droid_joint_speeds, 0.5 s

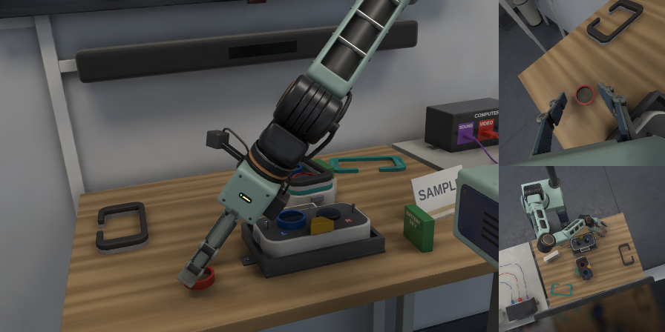R joints 0 71 60 129 41 -45 90, 309 434 44, 24 54 -80, 91 -42 -1, 74. Torso joints 354. Camera -322 452 409, 93 -15 -34, -18 -98 -7

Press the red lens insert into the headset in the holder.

[0.00, 0.09, -0.05, -0.05, -0.11, 0.00, 0.01, 0.46, 0.000]
